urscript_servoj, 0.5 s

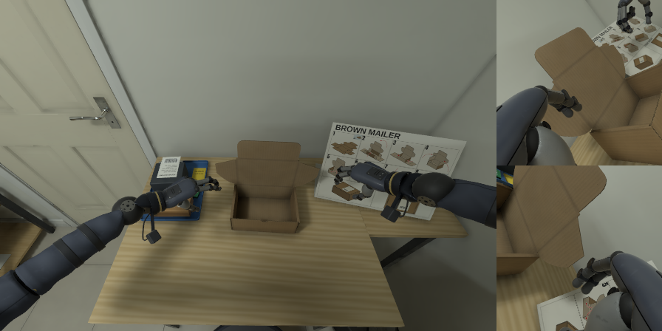R joints 80 79 -108 113 59 -15 11, 508 -308 191, 27 5 -96, 75 61 24, 50, tips 15 14 124, 24 79 125, 6 79 125, -10 40 66, -21 39 59. L joints 15 49 -39 102 -66 23 109, 503 134 145, 34 -50 -80, -45 67 -60, 89, tips 15 5 125, 24 -99 125, 6 -99 125, -10 -40 66, -21 -39 59. Torso joints 785. Base. Head 0 48. Camera 129 0 715, 67 0 -74, 0 -100 0
servoj([1.3990, 1.3810, -1.8770, 1.9713, 1.0259, -0.2650, 0.2006]) # right
rq_move(122) # right
set_thumb([0.015, 0.014, 0.124]) # right
set_index([0.024, 0.079, 0.125]) # right
set_middle([0.006, 0.079, 0.125]) # right
set_ring([-0.010, 0.040, 0.066]) # right
set_little([-0.021, 0.039, 0.059]) # right
servoj([0.2560, 0.8610, -0.6787, 1.7738, -1.1595, 0.4050, 1.9038]) # left
rq_move(19) # left
set_thumb([0.015, 0.005, 0.125]) # left
set_index([0.024, -0.099, 0.125]) # left
set_middle([0.006, -0.099, 0.125]) # left
set_ring([-0.010, -0.040, 0.066]) # left
set_little([-0.021, -0.039, 0.059]) # left
set_torso([0.785])
set_base([0.000, 0.000, 0.0000])
set_head([-0.0017, 0.8360])

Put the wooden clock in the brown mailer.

servoj([1.3952, 1.3769, -1.8762, 1.9685, 1.0164, -0.2649, 0.2072]) # right
set_index([0.023, 0.079, 0.125]) # right
set_middle([0.006, 0.080, 0.126]) # right
servoj([0.4345, 1.0844, -1.0845, 1.9109, -1.0573, -0.1389, 2.0728]) # left
rq_move(21) # left
set_middle([0.006, -0.098, 0.125]) # left
set_torso([0.786])
set_base([0.000, 0.000, 0.0002])
set_head([-0.0040, 0.8379])
